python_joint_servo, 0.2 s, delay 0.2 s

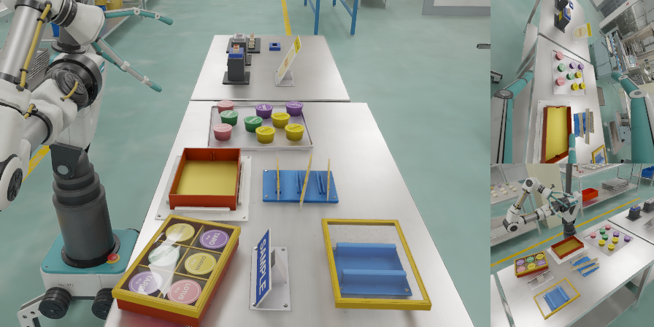R joints 52 87 36 135 -52 88 -96, 325 -193 274, 62 50 -60, 78 -48 40, 175, tips 0 -96 200, 83 48 200, -83 48 200. Torso joints 162. Base. Camera 573 -1235 598, -2 87 -50, 100 2 -1
arm.servo_j([0.914, 1.516, 0.622, 2.351, -0.914, 1.544, -1.673])
arm.gripper.move(0.175)
arm.move_thumb(0.000, -0.096, 0.200)
arm.move_index(0.083, 0.048, 0.200)
arm.move_middle(-0.083, 0.048, 0.200)
torso.move(0.162)
base.move(0.000, 0.000, 0.000)

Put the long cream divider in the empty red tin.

arm.servo_j([0.858, 1.453, 0.552, 2.289, -0.961, 1.559, -1.791])
arm.gripper.move(0.152)
arm.move_thumb(0.000, -0.082, 0.200)
arm.move_index(0.070, 0.041, 0.200)
arm.move_middle(-0.070, 0.041, 0.200)
